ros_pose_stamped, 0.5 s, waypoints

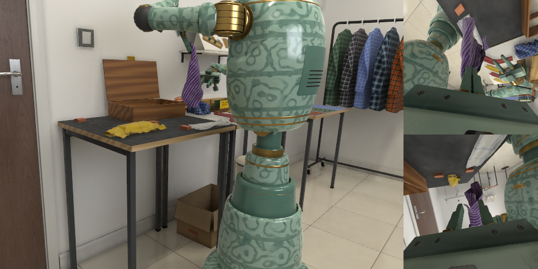R 473 -137 986, -35 86 -37, -93 -37 -1, 34. L 428 28 1155, -30 -33 -89, 74 -68 0, 2. Base. Camera -597 1108 1094, 64 -74 -22, -75 -66 4
right_pose: {position: {x: 0.4727, y: -0.1365, z: 0.9860}, orientation: {x: -0.687, y: 0.461, z: 0.463, w: 0.316}}
right_gripper: {position: 0.0338}
left_pose: {position: {x: 0.4281, y: 0.0279, z: 1.1549}, orientation: {x: 0.891, y: 0.391, z: -0.210, w: 0.093}}
left_gripper: {position: 0.0018}
base: {forward: 0.0000, left: 0.0000, turn_left: 0.000}

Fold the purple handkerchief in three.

right_pose: {position: {x: 0.4731, y: -0.1363, z: 0.9854}, orientation: {x: -0.687, y: 0.461, z: 0.463, w: 0.316}}
left_pose: {position: {x: 0.4279, y: 0.0271, z: 1.1552}, orientation: {x: 0.891, y: 0.391, z: -0.210, w: 0.093}}
left_gripper: {position: 0.0030}
base: {forward: 0.0000, left: -0.0001, turn_left: 0.000}
